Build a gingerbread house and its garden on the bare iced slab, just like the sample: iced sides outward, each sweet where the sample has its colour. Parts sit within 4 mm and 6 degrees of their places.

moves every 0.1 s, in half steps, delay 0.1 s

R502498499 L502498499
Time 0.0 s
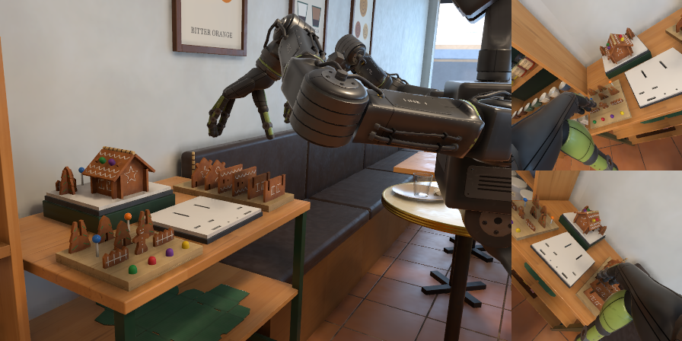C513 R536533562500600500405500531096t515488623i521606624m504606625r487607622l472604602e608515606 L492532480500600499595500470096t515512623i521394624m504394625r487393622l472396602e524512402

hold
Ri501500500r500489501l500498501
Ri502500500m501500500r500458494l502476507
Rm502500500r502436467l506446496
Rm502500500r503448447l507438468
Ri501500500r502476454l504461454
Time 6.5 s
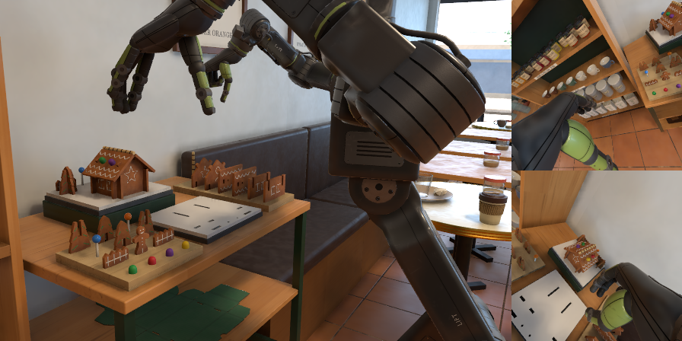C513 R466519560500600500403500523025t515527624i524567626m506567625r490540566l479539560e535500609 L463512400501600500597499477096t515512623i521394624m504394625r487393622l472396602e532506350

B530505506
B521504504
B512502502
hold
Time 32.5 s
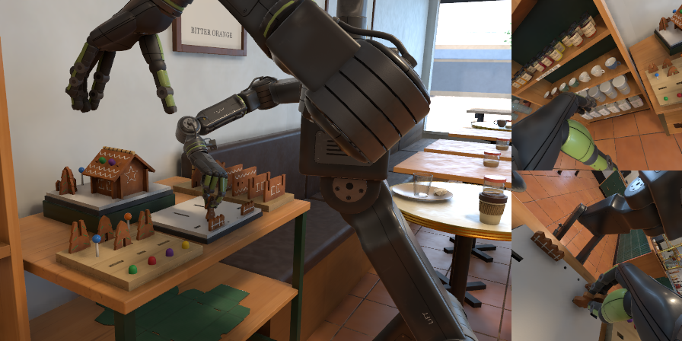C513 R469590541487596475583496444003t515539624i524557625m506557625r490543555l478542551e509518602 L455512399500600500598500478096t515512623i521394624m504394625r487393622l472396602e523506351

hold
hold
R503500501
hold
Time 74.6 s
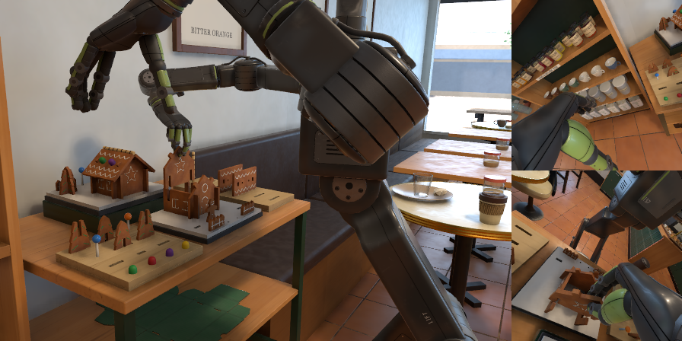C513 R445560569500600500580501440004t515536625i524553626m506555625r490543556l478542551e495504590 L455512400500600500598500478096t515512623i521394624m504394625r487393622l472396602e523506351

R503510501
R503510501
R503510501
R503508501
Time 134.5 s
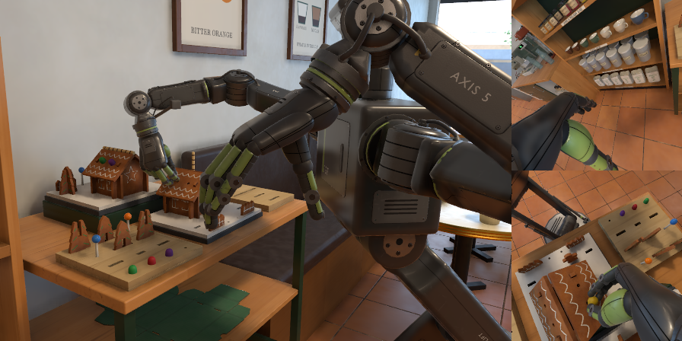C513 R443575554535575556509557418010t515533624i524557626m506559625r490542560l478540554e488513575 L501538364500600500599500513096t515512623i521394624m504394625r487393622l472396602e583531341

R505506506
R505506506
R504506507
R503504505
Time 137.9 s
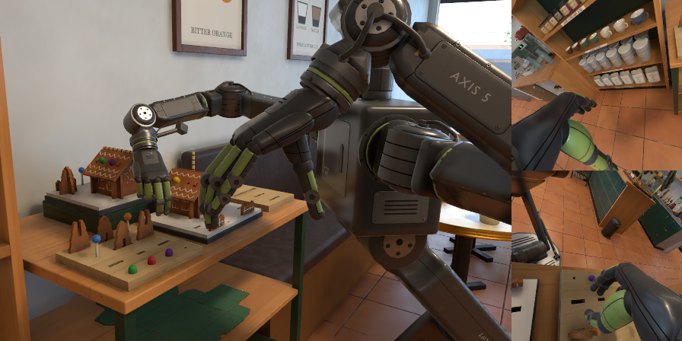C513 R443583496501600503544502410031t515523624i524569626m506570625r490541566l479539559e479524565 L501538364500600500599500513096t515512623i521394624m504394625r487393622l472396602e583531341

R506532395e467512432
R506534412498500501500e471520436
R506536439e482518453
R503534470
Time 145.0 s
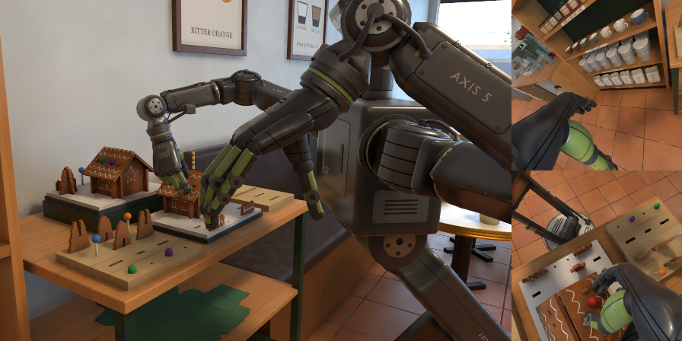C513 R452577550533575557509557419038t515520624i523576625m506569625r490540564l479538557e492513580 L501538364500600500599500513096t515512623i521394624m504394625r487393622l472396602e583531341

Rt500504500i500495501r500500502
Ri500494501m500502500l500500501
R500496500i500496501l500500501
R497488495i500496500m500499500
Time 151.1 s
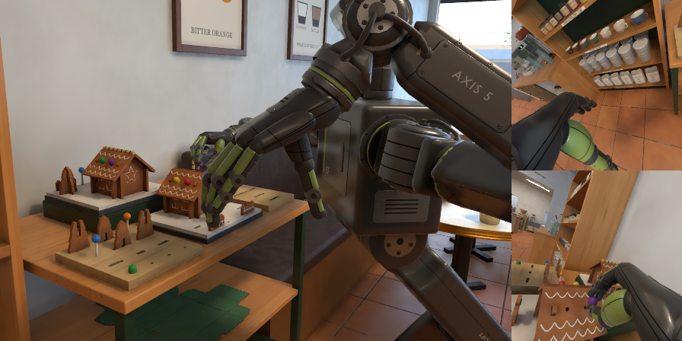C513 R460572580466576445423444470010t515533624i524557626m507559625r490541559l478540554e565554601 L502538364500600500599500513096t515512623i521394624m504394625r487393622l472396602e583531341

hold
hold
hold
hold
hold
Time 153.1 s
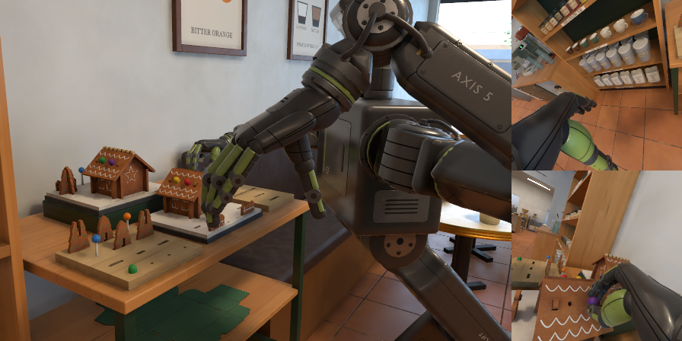C513 R457577577468577444422445469010t515533624i524557626m507559625r490541559l478540554e562554601 L502538364500600500599500513096t515512623i521394624m504394625r487393622l472396602e583531341

R495506494
R497506495
hold
R497500499
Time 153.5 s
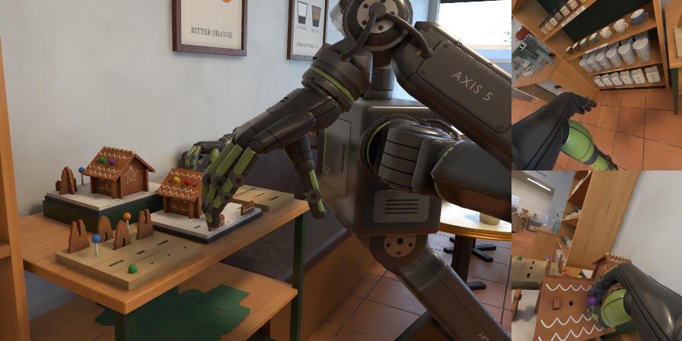C513 R457577576468577444422445469010t515533624i524557626m507559625r490541559l478540554e562554601 L502538364500600500599500513096t515512623i521394624m504394625r487393622l472396602e583531341

R497500499
hold
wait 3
Rt501505499
Rt500503500i500498500m500499500
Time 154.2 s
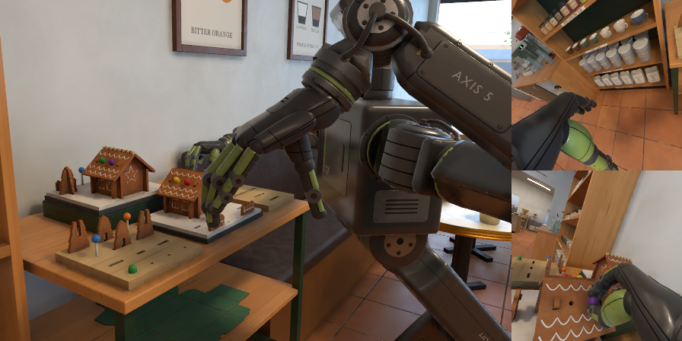C513 R457577576468577444422445469010t515533624i524557626m507559625r490541559l478540554e562554601 L502538364500600500599500513096t515512623i521394624m504394625r487393622l472396602e583531341

Rt500499500i500501500m500501500
Rt500498500i500503500m500503500
Rt500496500i500505500m500505500
Rt500490500i501514500m500510500r500500502l500500502
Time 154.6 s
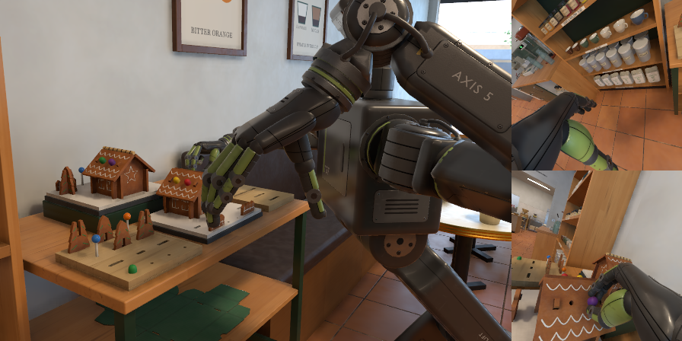C513 R457577576468577444422445469015t515530624i524559626m507561625r490541559l478540554e562554601 L502538364500600500599500513096t515512623i521394624m504394625r487393622l472396602e583531341

Rt500489499i500515499l500499504
Rt501490499i500514499
Rt500499500i499507499r500500502l501499503
Rt500503500i500499500r500500502l501500502
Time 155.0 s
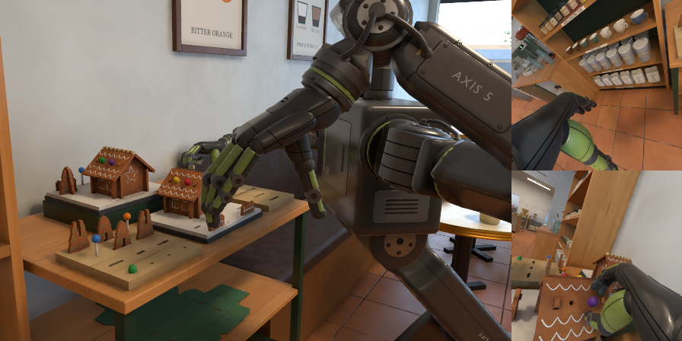C513 R457578576468577444422445469037t515520624i524575625m507569625r490541562l478539558e562554601 L502538364500600500599500513096t515512623i521394624m504394625r487393622l472396602e583531341

Rt500504501i500496501r500500502
Ri500495501r500500502
Rt500504500i500501500m500499500r500499502
Rt500501500i500499500m500501500r500499503l500500501
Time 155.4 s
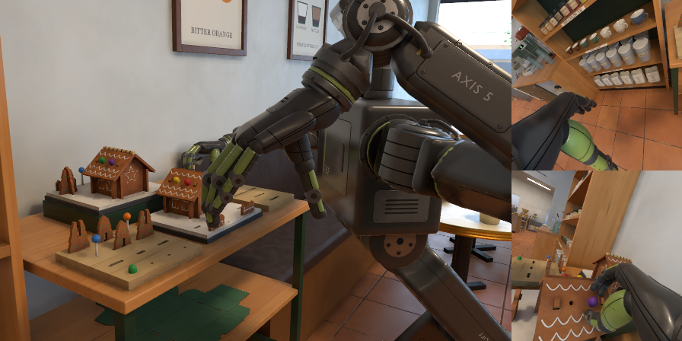C513 R457577576468577444422445469032t515523625i524571626m507570625r490541564l479539559e562554601 L502538364500600500599500513096t515512623i521394624m504394625r487393622l472396602e583531341

Ri500499500r500500501
R502492504m500501500r500500501
R505484511
R510466506502500499500
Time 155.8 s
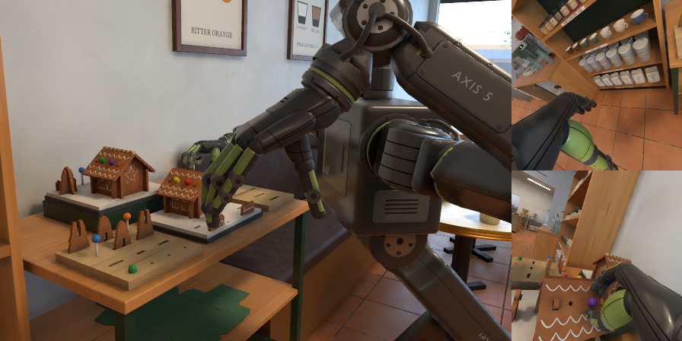C513 R457576577468577444422445469031t515524625i524570626m507570625r490541566l478539560e563553601 L502538364500600500599500513096t515512623i521394624m504394625r487393622l472396602e583531341

R513444494504500498500
R504444454510500493500
R488458403519500489500
R479476375524500486500
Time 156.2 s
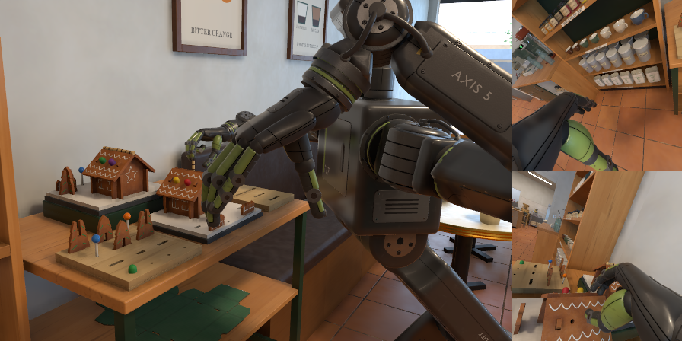C513 R458565568472583451419452465031t515524625i524570626m507570625r490540566l478539560e563546603 L502537365500600500599500513096t515512623i521394624m504394625r487393622l472396602e583531341

R476490374525502483500
R476500383525502483500
R478506391526502485500
R477512389528502484500
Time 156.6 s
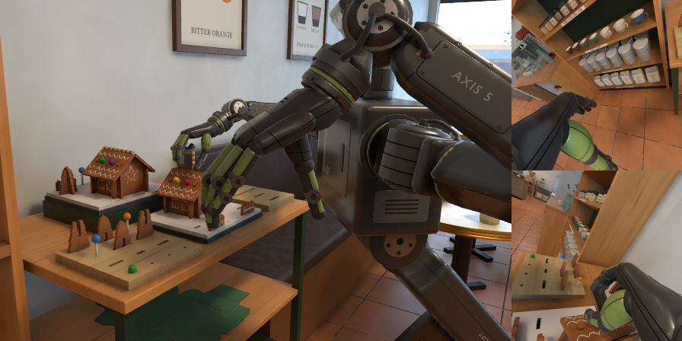C513 R453565542482594470414470458031t515524625i524570626m507570625r490540566l478539560e546534606 L502538364500600500599500513096t515512623i521394624m504394625r487393622l472396602e583531341

R472516380531502481500
R469520373531504481500e325458452
R469524368530504483500e324450428
R470526370525502488500
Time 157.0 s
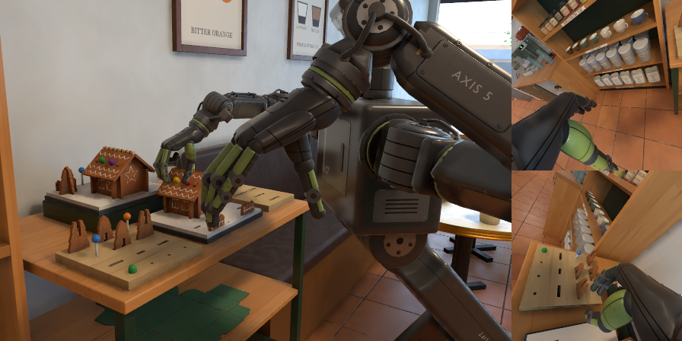C513 R447570516496600492411493455031t515524625i524570626m507570625r490540566l478539560e510525596 L502538364500600500599500513096t515512623i521394624m504394625r487393622l472396602e583531341

R474532370517502489500
R475536372510502493500
R476540374504500498500e403498385
R478546377e422508387
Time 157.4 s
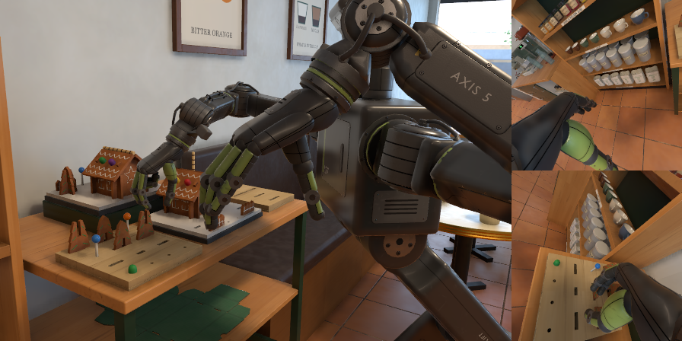C513 R441578487501600502410502456031t515524625i524570626m507570625r490540566l478539560e483522571 L501538364500600500599500513096t515512623i521394624m504394625r487393622l472396602e583531341

R479552384e436524393
R481552398e452530401
R485552418e468532420
R490550447e481530443
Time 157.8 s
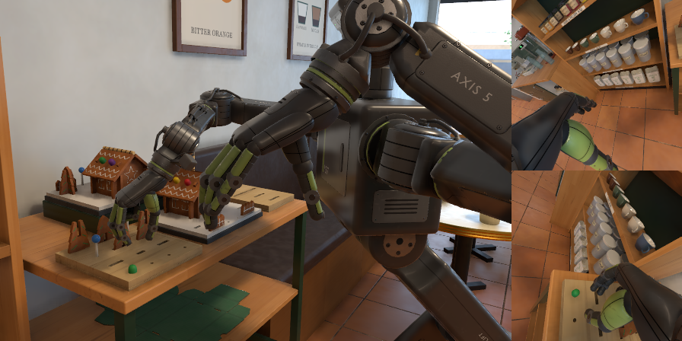C513 R436590464501600502410502456031t515524625i524570626m507570625r490540566l478539560e472528549 L501538364501600500599499513096t515512623i521394624m504394625r487393622l472396602e583531341

R497542475
R501528493
hold
hold
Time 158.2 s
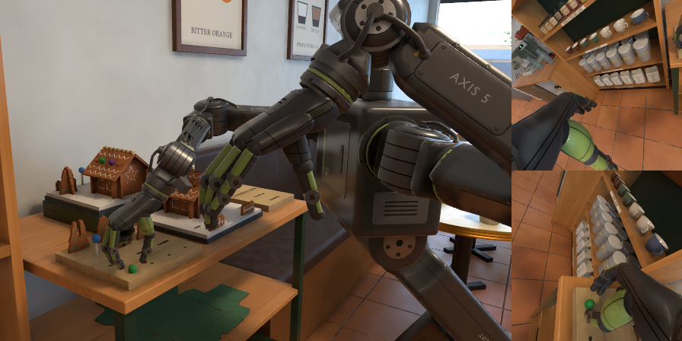C513 R436596460500600502410501456031t515524625i524570626m507570625r490540566l478539560e470532545 L501538364500600500599500513096t515512623i521394624m504394625r487393622l472396602e582531341

hold
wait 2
R502498504
R503498505
hold
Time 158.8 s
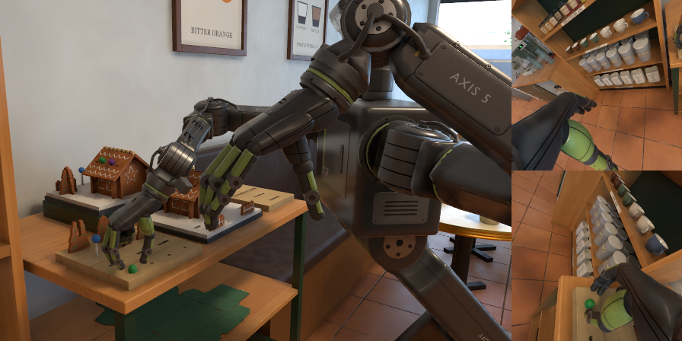C513 R436596461500600502410501456031t515524625i524570626m507570625r490540566l478539560e470532545 L501538364500600500599500513096t515512623i521394624m504394625r487393622l472396602e582531341

hold
hold
R500506504t500505500i500494500m500495500
R501514506499500503500
R501516506t500505500i500494500
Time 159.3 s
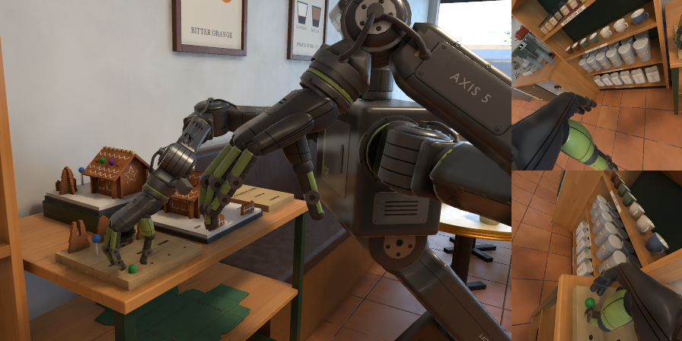C513 R436598461500600501410500456024t515527625i524566626m507567625r490540566l478539560e471533546 L501538364500600500599500513096t515512623i521394624m504394625r487393622l472396602e582531341

R501512502t500505500i500494500m500495500
R501506502t500504500i500494500
Rt500504500i500494500m500495500
R501500502t500505500i500494500m500495500
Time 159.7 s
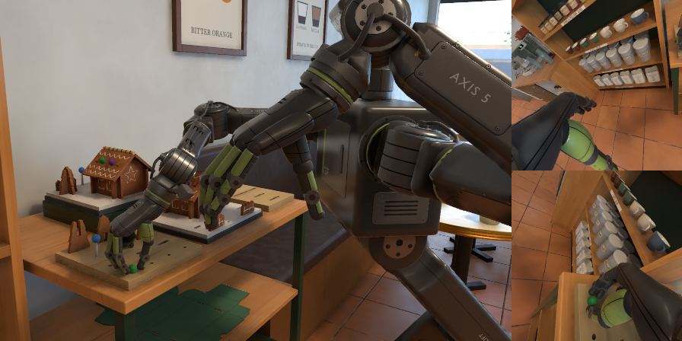C513 R436600462499600501410500456014t515532625i524559626m507562625r490540566l478539560e471534546 L501538364500600500599500513096t515512623i521394624m504394625r487393622l472396602e582531341

Rt500505499i500499499m500495500
Rt500501499m500495500
Rt500504499i499496499m500499500
Rt501508498i499493499m499498499r500500498l501500498
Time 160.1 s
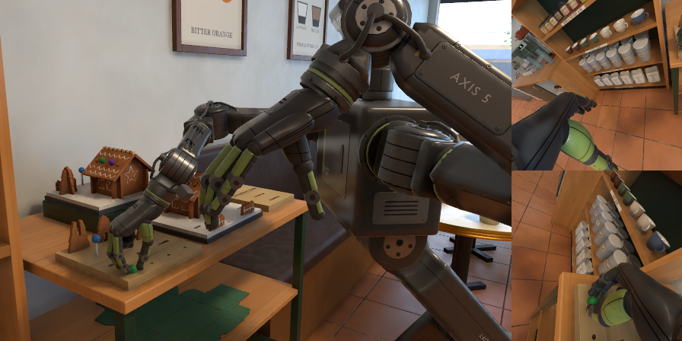C513 R435600462499600501410500456011t515532625i524559625m507558626r490540566l478539560e471534546 L501538364500600500599500513096t515512623i521394624m504394625r487393622l472396602e582531341

Rr500500497
R501498502l501500497
R501484502r500500497
R501468506500502500500m500498499r500500497l500500497
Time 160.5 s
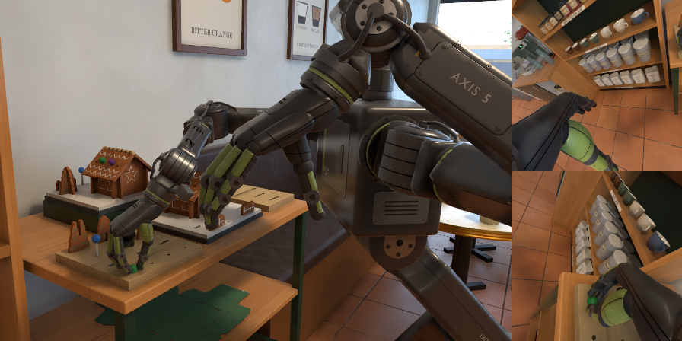C513 R436599461499600501410500456010t515533625i525557626m506558625r490540563l479539557e471533546 L501538364500600500599500513096t515512623i521394624m504394625r487393622l472396602e582531341

R492454529497506499500
R485446556496514495500e515468544
R486442589491530491500r500501498l500501498e526470572 Le505498502
R491444614487548486500e537476584
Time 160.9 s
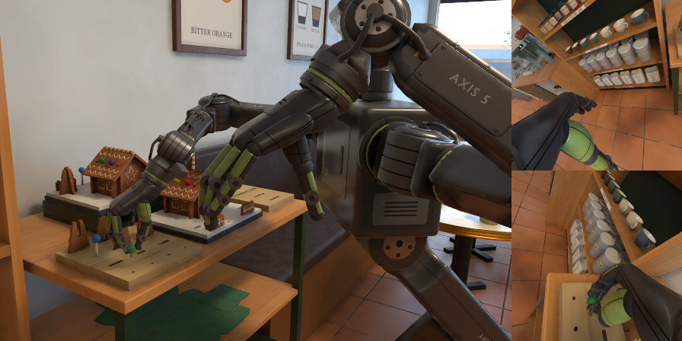C513 R433588473503600498405502468010t515533625i525557626m506558625r490540560l479540555e474528556 L501538364501600500599499513096t515512623i521394624m504394625r487393622l472396602e582531341

R497450622483562484500e544482585
R508460621480568483500e551486582
R513464614480570483500 Le500500500
R517466607481570480500
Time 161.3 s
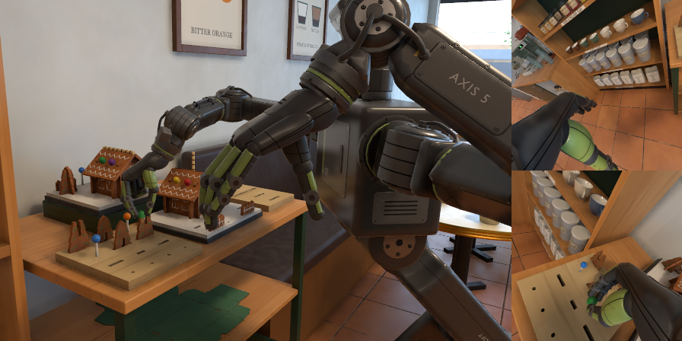C513 R435579498509598480402512516010t515533625i525557626m506558625r490541559l479540554e485524575 L501538364501600500599499513096t515512623i521394624m504394625r487393622l472396602e583531341

R520468604481570480500
R525476601481570480500
R526476599480570481500
R528478598480572481500
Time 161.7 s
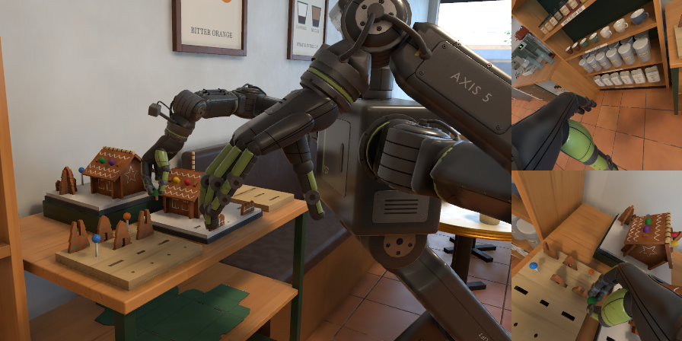C513 R440572520506592460426531559010t515533625i525557626m506558625r490541559l479540554e498524588 L501538364500600500599500513096t515512623i521394624m504394625r487393622l472396602e583531341

R531480596481572480500
R534480597481570480500
R537482598481570480500
R542482600481570480500
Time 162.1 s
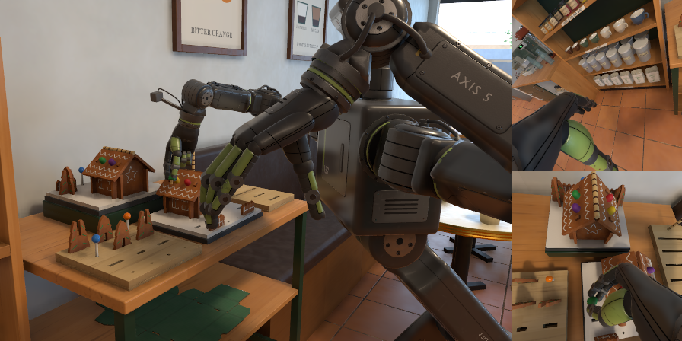C513 R447568540493584447471549582010t515533625i525557626m506558625r490541559l479540553e512526597 L502538364500600500599500513096t515512623i521394624m504394625r487393622l472396602e583531341

R548484603480570481500
R553486608480570483500
R560492609482564482500
R564500602485556483500
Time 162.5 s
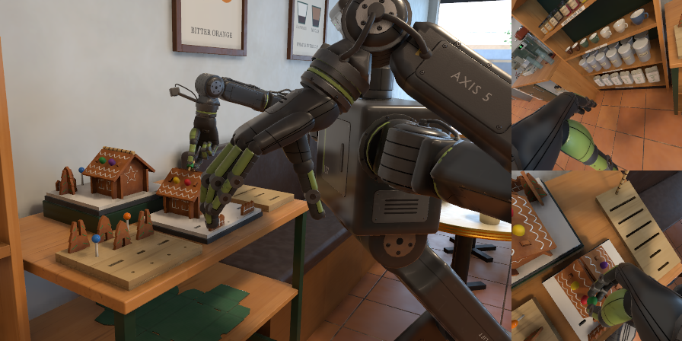C513 R459565564474578443521562576010t515533625i525557626m506558625r490541559l479540553e531530604 L502538364500600500599500513096t515512623i521394624m504394625r487393622l472396602e583531341

R558516581489542487500
R546530553494526492500
R522536518497512495500
R500532491e506506499
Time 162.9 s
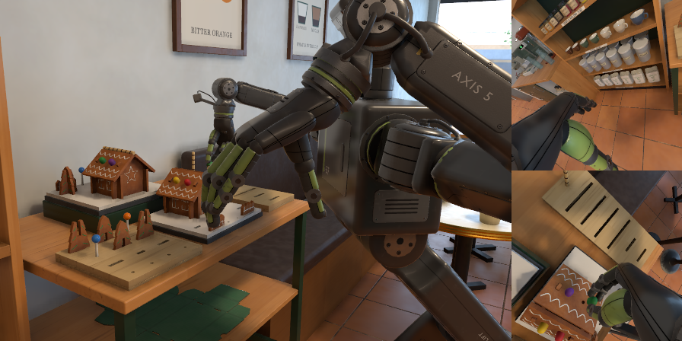C513 R469570576467577445541564565010t515533625i525557626m506558625r490541559l479540553e544533606 L502538364500600500599500513096t515512623i521394624m504394625r487393622l472396602e583531341

R492520488500500500500e497506499
Re499502498
hold
hold
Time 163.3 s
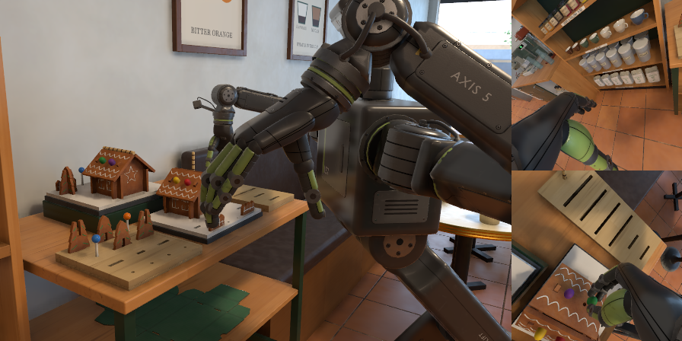C513 R468573574466576445541564564010t515533625i525557626m506558625r490541559l479540553e544533606 L502538364500600500599500513096t515512623i521394624m504394625r487393622l472396602e583531341

hold
hold
R498500496
R496500495
hold
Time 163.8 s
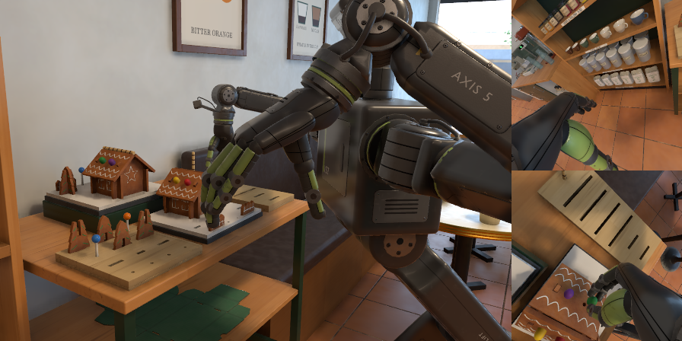C513 R468573574467577445541564565010t515533625i525557626m506558625r490541559l479540553e543533606 L502538364500600500599500513096t515512623i521394624m504394625r487393622l472396602e583531341

hold
hold
R497500499499500503500
R495504498497500504500
R494506496497500504500
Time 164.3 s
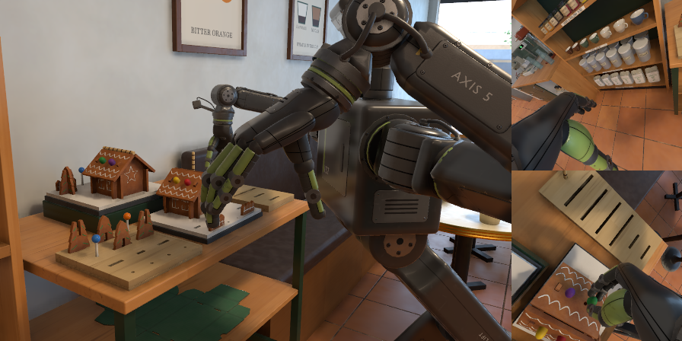C513 R467573574466576445540565564010t515533625i525557626m506558625r490541559l479540553e544533606 L502538364500600500599500513096t515512623i521394624m504394625r487393622l472396602e583531341

R496506495
R496506495
R495506494
R495506494
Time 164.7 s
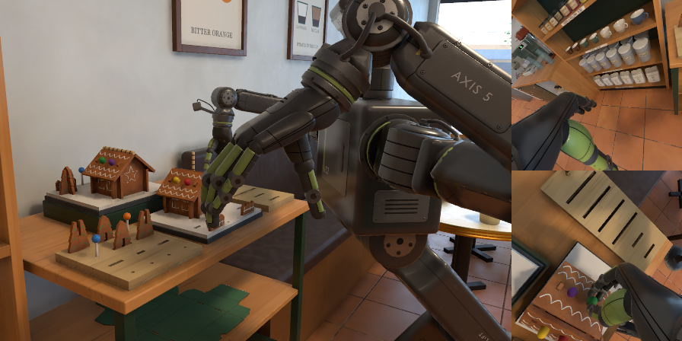C513 R466575573465575444540566564010t515533625i525557626m506558625r490541559l479540553e543533606 L502538364500600500599500513096t515512623i521394624m504394625r487393622l472396602e583531341

R496508493
R496508493
R497506495
R496504497
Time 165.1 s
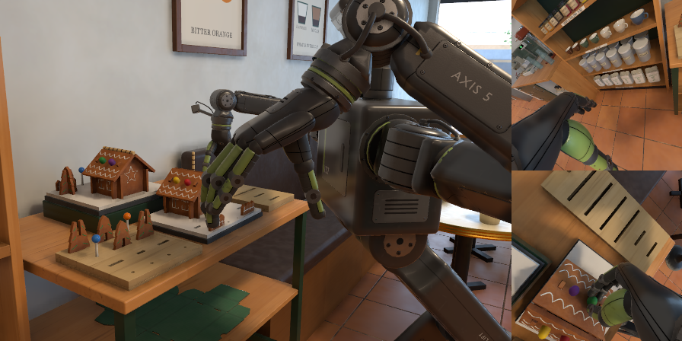C513 R465577572465575444540566564010t515533625i525557626m506558625r490541559l479540553e543533606 L502538364500600500599500513096t515512623i521394624m504394625r487393622l472396602e583531341

R496502497
hold
hold
Rt500504499i499497499m500499499
Rt501500500i500501500m500500501
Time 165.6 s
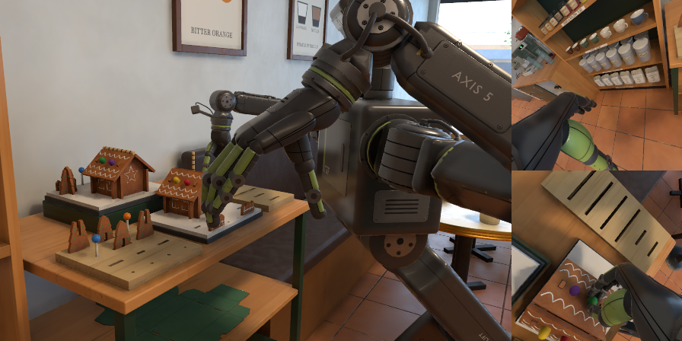C513 R465577572465575444540566564010t514533625i524557626m506558625r490541559l479540553e542533606 L502538364500600500599500513096t515512623i521394624m504394625r487393622l472396602e583531341

Rt500498500i500502500m500502500
Rt500496500i500505500m500505500
Rt500491500i500514500m500511500r500500502l500500502
Rt501491499i500516499m500509500r500500503l500499503
